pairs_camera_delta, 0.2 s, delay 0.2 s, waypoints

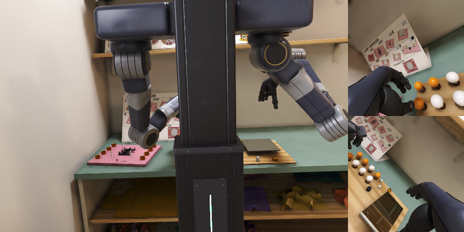R 412 -60 1184, 3 94 33, -23 -32 92, 96, tips 15 -12 123, 21 106 124, 4 106 125, -13 107 122, -28 104 102. L 65 41 1352, -1 92 39, 31 38 -87, 23, tips 15 -28 125, 24 -66 125, 6 -66 126, -10 -40 66, -22 -39 59. Base. Camera 460, -6 -98 -20

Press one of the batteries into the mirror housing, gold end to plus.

R: position x=-2 y=-1 z=-2 rotation rx=-0.2 ry=+0.4 rz=+0.1 | L: position x=-2 y=+1 z=-2 rotation rx=+0.1 ry=+0.0 rz=-0.1 thumb thumb_x=+0 thumb_y=+0 thumb_z=+0 index index_x=+0 index_y=+0 index_z=+1 middle middle_x=+0 middle_y=+0 middle_z=+0 ring ring_x=+0 ring_y=+0 ring_z=+0 little little_x=+1 little_y=+0 little_z=+1 | base forward=+10 left=-19 turn_left=-0.5
